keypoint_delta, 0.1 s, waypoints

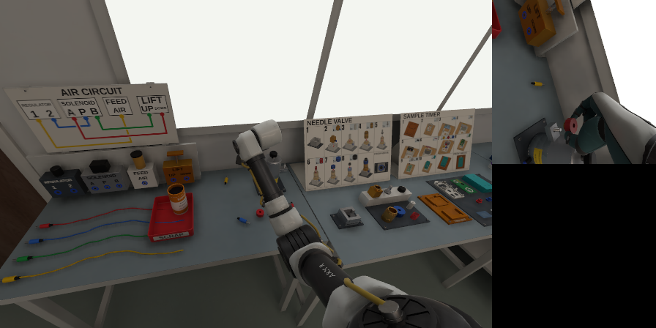R 56 471 628, 33 91 27, -63 0 78, 11, tips 16 29 123, 16 66 125, 6 44 63, -10 41 57, -22 41 51. Base. Head -33 35. Camera 624, 2 62 79, 100 -3 0

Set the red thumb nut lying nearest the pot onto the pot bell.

R508509501493500508507500491t502517495i502483494m500500500r500500500l500500500 B500500499 E503497
